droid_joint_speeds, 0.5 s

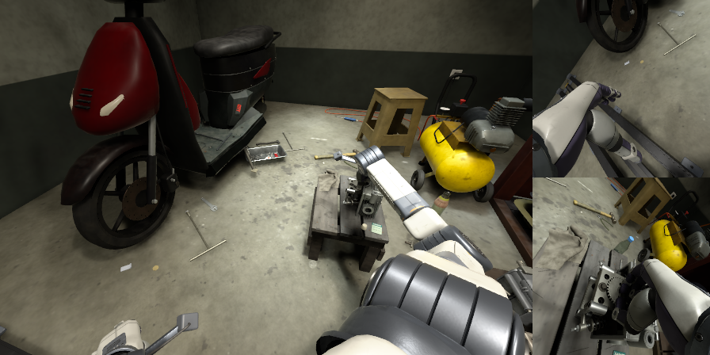R joints -13 58 34 75 24 -70 47, 352 -810 338, -1 -8 -100, 25 -96 8, 0, tips 18 35 106, 19 55 108, 7 44 70, -10 40 61, -21 40 55. L joints 2 -6 -42 131 -28 -105 27, 382 11 347, 0 0 -100, -100 0 0, 96, tips 15 12 123, 21 -106 124, 4 -106 125, -13 -107 122, -28 -104 102. Torso joints 161. Base. Camera 113 -61 888, 58 -56 -59, -69 -72 0

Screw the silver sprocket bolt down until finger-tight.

[1.04, -0.08, -0.64, -0.59, -0.68, -0.85, 1.28, 1.00, 0.001, 0.004, -0.001, 0.001, -0.005, 0.000, 0.000, 0.000, -0.007, -0.002, 0.003, -0.007, -0.001, 0.003, -0.006, 0.00, 0.00, 0.00, 0.00, 0.00, 0.00, 0.00, 0.00, 0.000, 0.000, 0.000, 0.000, 0.000, 0.000, 0.000, 0.000, 0.000, 0.000, 0.000, 0.000, 0.000, 0.000, 0.000, 0.000, 0.000, 0.000, 0.000]
